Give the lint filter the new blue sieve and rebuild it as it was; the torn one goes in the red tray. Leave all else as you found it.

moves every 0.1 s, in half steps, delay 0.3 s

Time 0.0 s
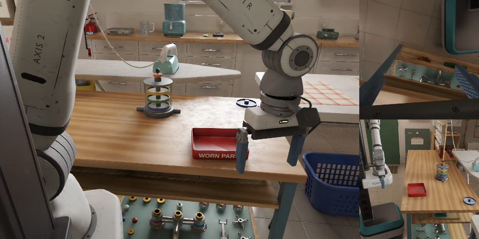C525 R545578354499600500403499478110e468468342

hold
B497500504
B488500514
B476499529
R501500497 B465499546
B457498559
R499500503 B453497569
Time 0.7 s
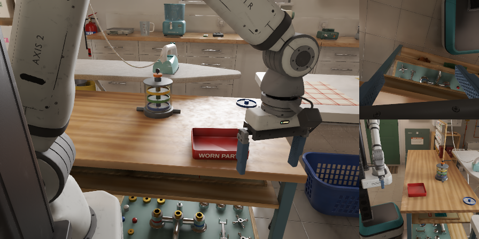C525 R545578352499600500403499476110e469468340

B453496572
B457496568
B465495558
B476494542
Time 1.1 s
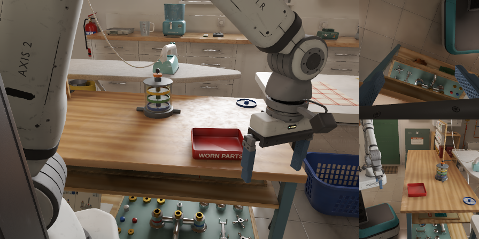C525 R546578348499600500406499465110e471468328

B489492518
R500500500 B498490494
B501490479
B500490464
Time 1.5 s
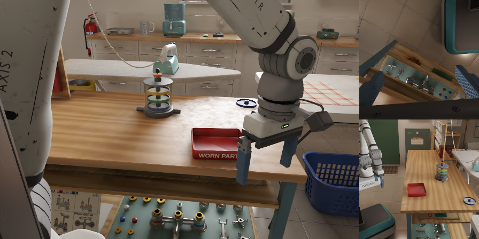C525 R542578348499600500412499452110e471468317

R503500496 B499490448
B499490431
B499491417
R499500498 B499491406
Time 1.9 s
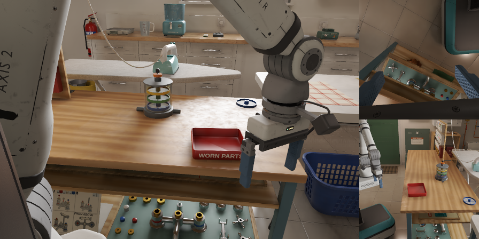C525 R544578345499600500410499456110e472468316

B499492397
R501500497500502500500 B499493392
B499493390
B499494391
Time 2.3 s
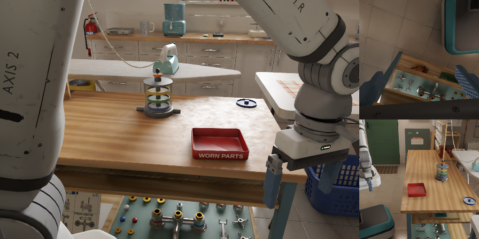C525 R554578326499600500403499474110e477468312

B497496400
B497496409
R501500502 B498496419
B498498437
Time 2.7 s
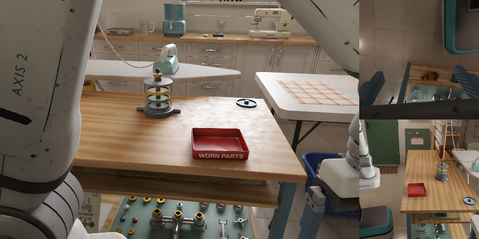C525 R559578306499600500400499494110e481468307

B498498453
R501500502500498500500 B499498469
B506499476
R498500501 B519498470
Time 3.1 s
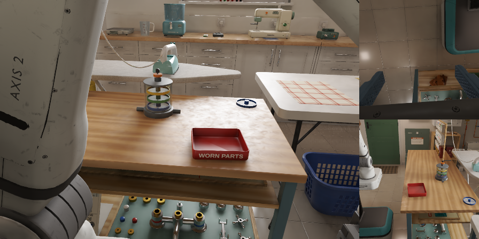C525 R561578288500600500401500510110e484468302

B534499463
B543500460
B549501452
B549501445
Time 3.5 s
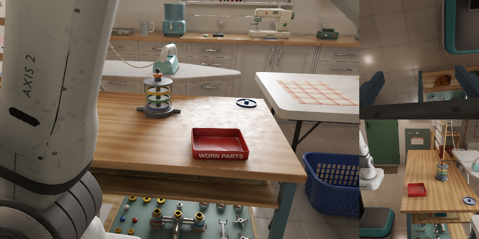C525 R562578286499600501401499516110e486468303

R500500500 B544501446
B533501450
B520501461
hold
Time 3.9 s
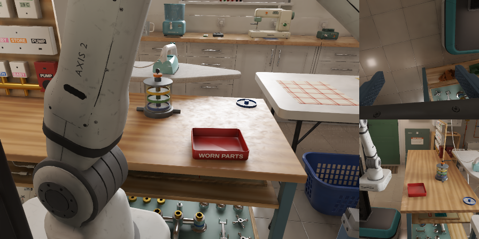C525 R565578296499600500403499525110e491468318

R501500497
R500500500
R502500504
hold
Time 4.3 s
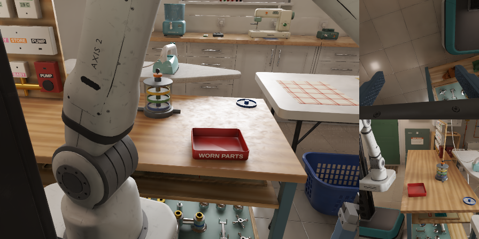C525 R564578295500600500405499531110e493468325

hold
hold
hold
R504494525500504500460 B500500500
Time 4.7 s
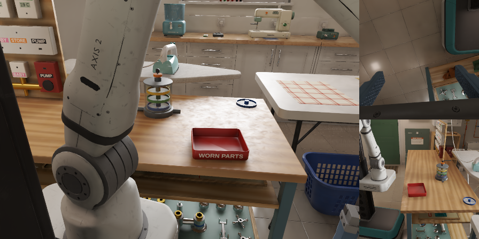C525 R564578295500600500405499532110e493468324

R508488553500508500460
R509482586500512500460
R507478603500516500460
R503474612500518500460
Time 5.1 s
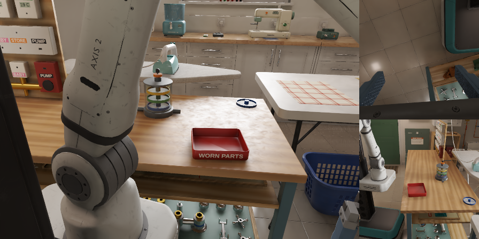C525 R565578297500600500406499533105e492468325

R497472615502520499460
R492472613502522499461
R488472613502526499500
R483472613502526499500
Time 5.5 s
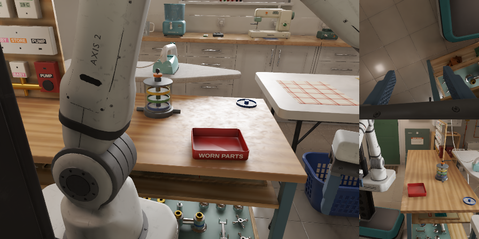C525 R566572321500600500411500545064e486466333

R479472613503528501500
R475472611503528501500
R472472610503530501500
R468472610501532502500
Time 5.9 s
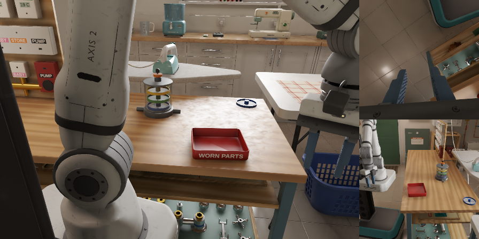C525 R562567343500600500421500561034e480465338

R468472610500532500500
R465472609502532499500
R460472607503534501500
R457474607503534501500
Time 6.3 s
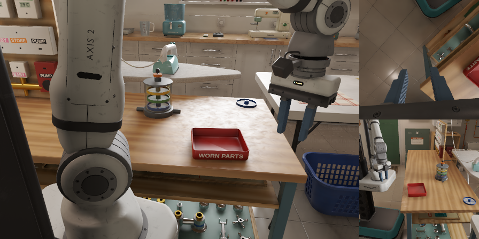C525 R557562363500600500434500575034e476464340

R457474607503534501500
R454474606503534501500
R451476603503536501500
R451478603501536502500
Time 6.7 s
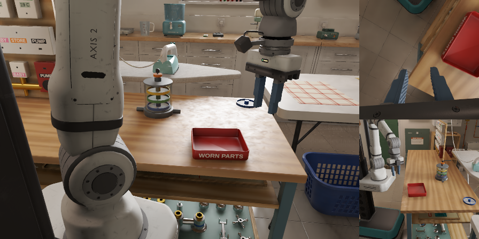C525 R549557384500600500452500588034e473464341

R448478602501534502500
R448476602501534502500
R445478602502534499500
R443480601502534499500
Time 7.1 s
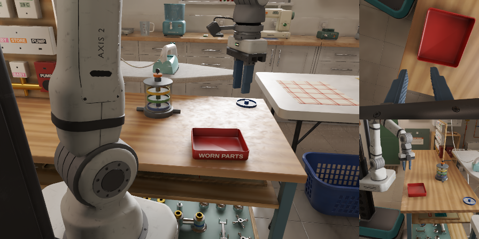C525 R539552405500600500475500597034e473464344

R441480602503534501500
R440482600501534502500
R439484598501532502500
R439484598501532502500
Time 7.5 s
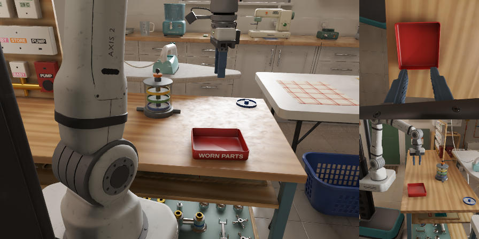C525 R527547425501600500499500600034e474465350

R438484596503530501500
R435488596503530501500
R433490595501528502500
R432490593501528502500
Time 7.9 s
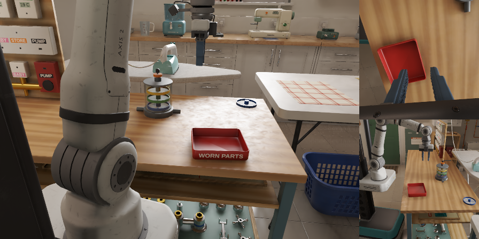C525 R514544445500600499522500598034e475467361

R432492593500526500500
R429496592500524500500
R429500592501522502500
R430506589503520501500
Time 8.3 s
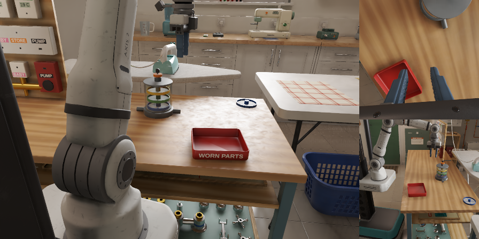C525 R501542464500600500541500591034e475471373

R431512584503518501500
R443524567502514499500
R461534546500510500500
R482524521
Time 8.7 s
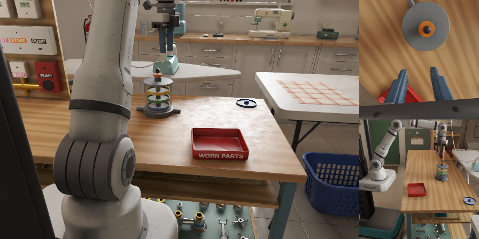C525 R486542482500600500554500584034e472478388

R495508507501502502500
hold
hold
R499500498
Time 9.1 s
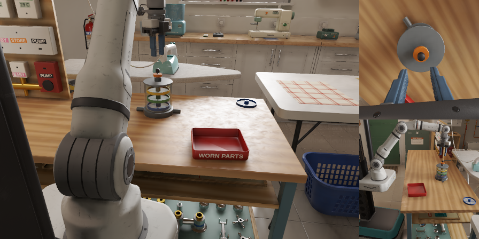C525 R479547490500600499559500581034e470484398

R498510501
R498530508
R498552513
R498566510
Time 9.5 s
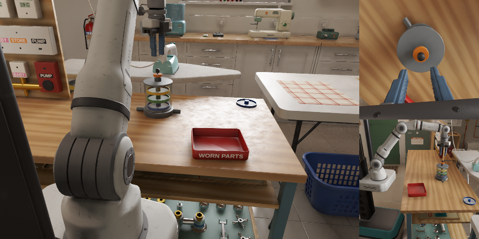C525 R479548490500600500559500581034e470484398

R499564503
R500552500
R500534500
hold
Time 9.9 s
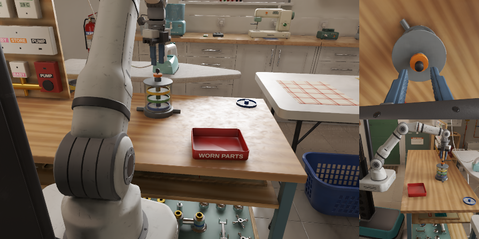C525 R479558492500600500559500581034e470486400

hold
hold
R500500500500500500466
hold
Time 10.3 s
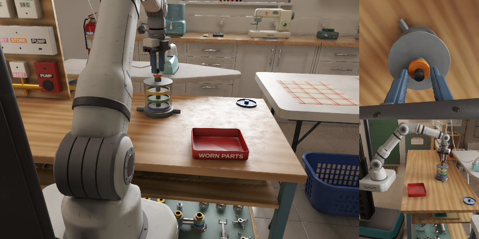C525 R479564492500600500559500581034e470487401

hold
hold
hold
hold
hold
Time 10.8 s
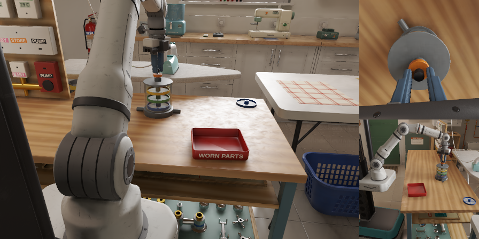C525 R479564492500600500559500581016e470487401

hold
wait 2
R500456500
R502418499
R501426497
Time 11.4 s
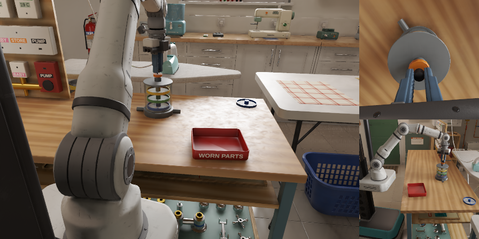C525 R479564492500600500559500581015e470487401

R499472498
R498500501
hold
hold
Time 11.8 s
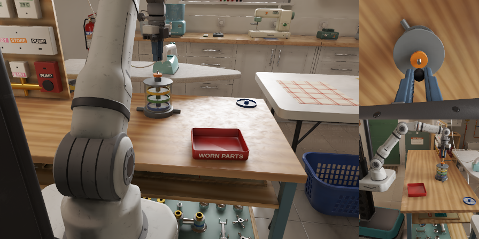C525 R479553492500600500559500581015e470486399

hold
R489502488
R475508475
R457532457
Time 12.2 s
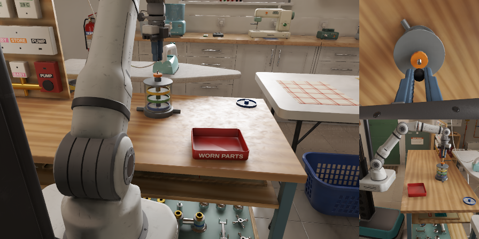C525 R479553492500600500559500581015e470486400

R445560448
R440580442
R440582442
R440586443
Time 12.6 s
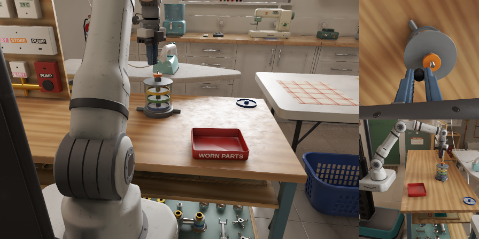C525 R471559484500600500559500581015e466481393

R440588443
R443590444
R446590445
R448592449
